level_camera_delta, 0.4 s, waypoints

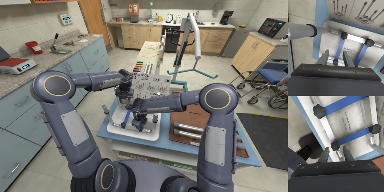R -26 607 327, 0 99 10, 48 -9 87, 45. L -138 538 470, -14 99 3, 99 14 -3, 45. Base. Camera 727, 0 71 70, 100 0 0

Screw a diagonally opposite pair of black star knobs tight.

R504507499488501500500 L522576548499472484500 B500500500
